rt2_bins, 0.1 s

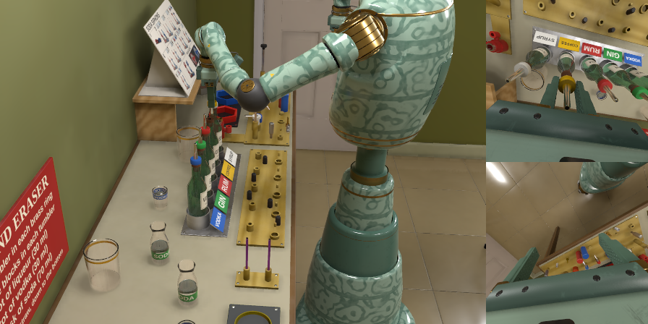R 256 -417 293, -1 0 -100, -1 100 0, 110. L 482 208 265, -1 0 -100, -33 94 1, 29. Base. Camera -300 1708 1011, 36 -79 -50, -91 -41 1

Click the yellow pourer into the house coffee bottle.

0 128 128 128 128 128 128 0 129 128 128 128 128 129 255 128 128 128
